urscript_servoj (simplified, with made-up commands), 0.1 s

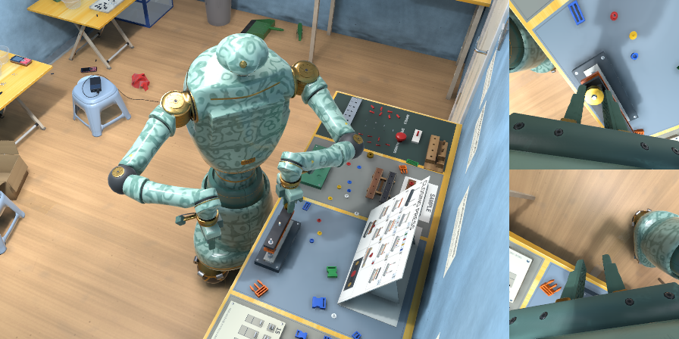R joints 83 54 -72 108 119 -118 2, 492 -267 118, 0 0 -100, -100 -1 0, 27. L joints 80 15 -69 103 125 -140 -136, 457 30 130, 0 1 -100, 100 0 0, 26. Torso joints 245. Base. Camera 1426 -498 1479, -63 26 -73, 38 93 1
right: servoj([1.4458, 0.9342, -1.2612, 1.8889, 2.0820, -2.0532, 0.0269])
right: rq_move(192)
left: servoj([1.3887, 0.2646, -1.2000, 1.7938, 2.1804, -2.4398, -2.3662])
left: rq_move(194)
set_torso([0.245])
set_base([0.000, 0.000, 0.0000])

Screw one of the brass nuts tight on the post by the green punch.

right: servoj([1.4458, 0.9333, -1.2618, 1.8887, 2.0815, -2.0535, 0.0277])
left: servoj([1.3229, 0.2402, -1.1274, 1.7900, 2.2278, -2.5769, -2.7661])
left: rq_move(255)
